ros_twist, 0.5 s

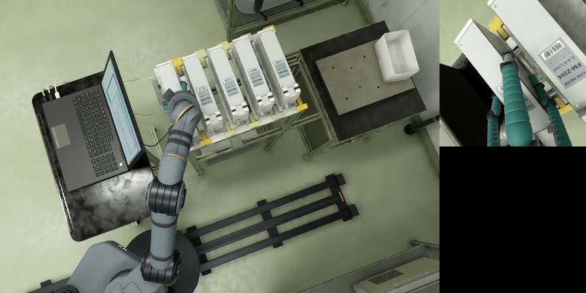R 713 213 349, 32 38 -87, 77 -63 1, 82. Base. Camera 445 -110 1610, 14 8 -99, 51 -86 0

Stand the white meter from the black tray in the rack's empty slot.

twist: {linear: {x: 0.001, y: 0.001, z: -0.013}, angular: {x: 0.00, y: 0.00, z: 0.00}}
gripper: {position: 0.068}
cmd_vel: {linear: {x: 0.000, y: 0.000}, angular: {z: 0.000}}
